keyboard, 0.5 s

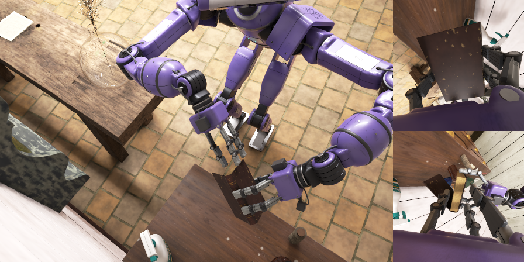R 24 923 382, 43 53 -73, 82 -57 7, 44. L 71 980 290, -82 57 -7, -38 -63 -68, 109. Camera 1210, -7 89 46, 100 8 0

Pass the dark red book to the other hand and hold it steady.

R> d12 f15 s20 L> x14
